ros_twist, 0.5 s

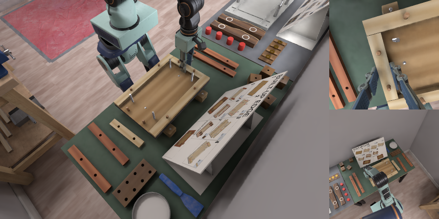R 405 15 81, 0 0 -100, 0 -100 0, 31. Base. Camera 734 -465 706, -35 34 -87, 75 66 -5

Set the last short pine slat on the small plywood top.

twist: {linear: {x: 0.000, y: -0.001, z: 0.013}, angular: {x: 0.00, y: 0.00, z: 0.00}}
gripper: {position: 0.043}
cmd_vel: {linear: {x: 0.000, y: 0.000}, angular: {z: 0.000}}
